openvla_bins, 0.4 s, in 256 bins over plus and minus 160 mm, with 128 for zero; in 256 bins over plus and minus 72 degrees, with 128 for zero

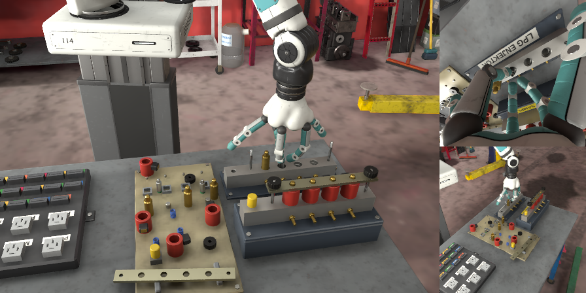R 143 15 909, 0 82 58, 25 56 -79, 18, tips 0 -17 147, 111 -36 130, 10 14 147, -10 14 147, -111 -36 130. Camera 1477, 1 -82 -58

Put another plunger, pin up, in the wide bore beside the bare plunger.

98 97 100 128 129 128 30 128 128 128 128 128 128 128 128 128 128 128 128 128 128 128
